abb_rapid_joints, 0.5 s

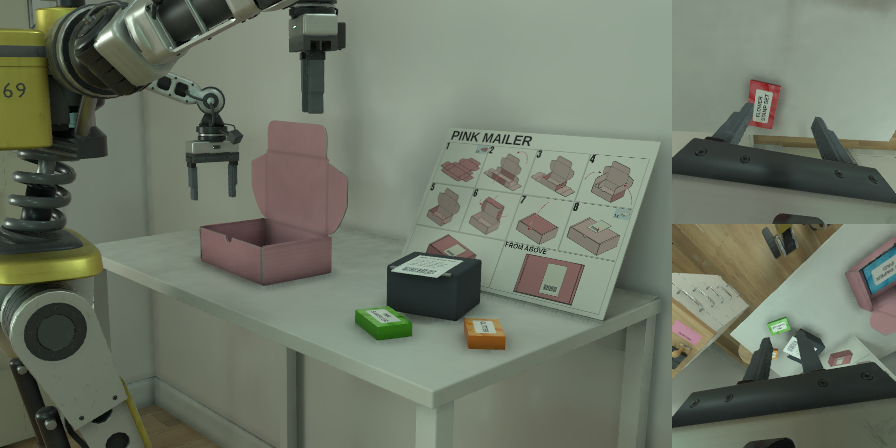R joints 136 69 -110 128 -63 98 -104, 306 -260 1127, 0 0 -100, 30 95 0, 34. L joints 102 70 -122 96 -87 69 -65, 419 404 901, -1 -1 -100, -100 -2 1, 82. Torso joints 445. Base. Camera -233 -1221 1172, 51 84 -19, 86 -52 0
T_ROB_R: MoveAbsJ [135.8,68.7,-109.9,128.2,-63.3,98.4,-104.0], vmax, fine, tool0;
T_ROB_R: g_MoveTo 34.1;
T_ROB_L: MoveAbsJ [101.6,70.1,-121.9,95.5,-87.3,69.1,-64.9], vmax, fine, tool0;
T_ROB_L: g_MoveTo 81.5;
Set_torso [445.4];
Set_base [0.0,0.0,0.0];

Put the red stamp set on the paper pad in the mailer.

T_ROB_L: MoveAbsJ [90.7,61.0,-120.8,76.6,-81.7,61.0,-75.5], vmax, fine, tool0;
Set_base [-0.1,0.0,0.0];
